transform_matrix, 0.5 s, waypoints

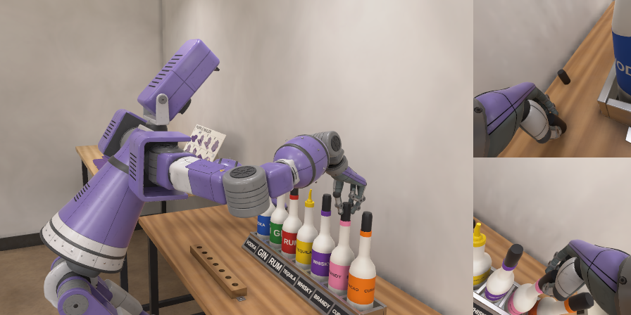R 527 -394 301, 1 0 -100, 100 1 1, 17, tips 17 29 124, 25 61 125, 5 60 124, -10 43 56. L 647 149 39, 0 0 -100, -86 51 0, 19, tips 15 -29 124, 23 -62 125, 6 -62 126, -10 -40 61. Base. Camera -275 -1292 703, 44 87 -22, 89 -45 2
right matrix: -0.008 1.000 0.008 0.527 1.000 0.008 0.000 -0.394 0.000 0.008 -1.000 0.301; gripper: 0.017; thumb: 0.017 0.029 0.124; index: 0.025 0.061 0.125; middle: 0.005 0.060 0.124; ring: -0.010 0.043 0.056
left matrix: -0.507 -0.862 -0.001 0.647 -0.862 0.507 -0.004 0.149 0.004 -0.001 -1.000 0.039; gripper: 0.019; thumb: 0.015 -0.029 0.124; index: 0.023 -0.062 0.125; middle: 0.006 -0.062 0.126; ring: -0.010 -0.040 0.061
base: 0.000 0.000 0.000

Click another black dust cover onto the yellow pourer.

right matrix: -0.008 1.000 -0.004 0.527 1.000 0.008 0.000 -0.394 0.000 -0.004 -1.000 0.307; gripper: 0.003; thumb: 0.019 0.060 0.112; index: 0.021 0.046 0.119; middle: 0.005 0.047 0.118
left matrix: -0.516 -0.856 0.002 0.648 -0.856 0.516 -0.006 0.148 0.004 -0.005 -1.000 0.038; gripper: 0.004; thumb: 0.017 -0.049 0.118; index: 0.022 -0.054 0.123; middle: 0.006 -0.052 0.122; ring: -0.010 -0.041 0.057
